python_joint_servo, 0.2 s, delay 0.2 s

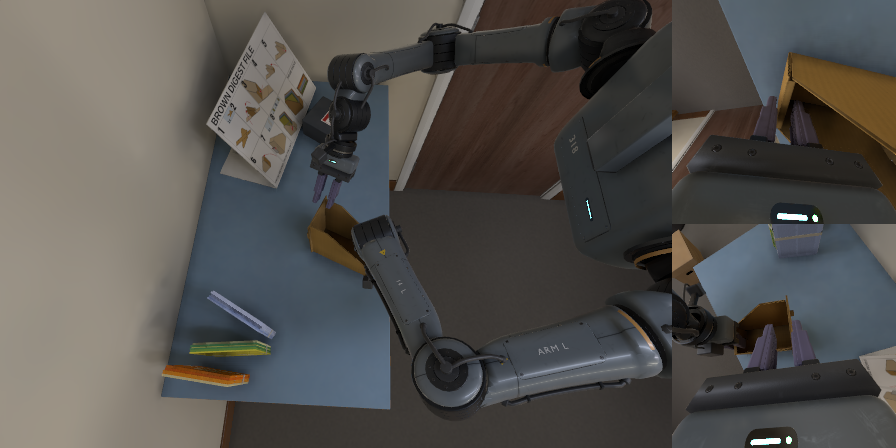R joints 53 28 -47 91 -75 -19 -118, 558 -33 1060, 23 57 -79, 93 -36 0, 24. L joints 75 22 -106 93 -61 -6 47, 418 40 890, -8 -19 -98, 93 -37 0, 22. Torso joints 519. Base. Camera 529 342 1828, 0 -38 -93, -100 -5 2
right.servo_j([0.923, 0.481, -0.815, 1.593, -1.307, -0.326, -2.064])
right.gripper.move(0.024)
left.servo_j([1.318, 0.383, -1.842, 1.622, -1.061, -0.111, 0.819])
left.gripper.move(0.022)
torso.move(0.519)
base.move(0.000, 0.000, 0.000)

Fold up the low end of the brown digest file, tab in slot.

right.servo_j([0.845, 0.654, -0.795, 1.787, -1.197, -0.323, -1.942])
right.gripper.move(0.028)
left.servo_j([1.319, 0.390, -1.846, 1.629, -1.060, -0.109, 0.801])
left.gripper.move(0.000)
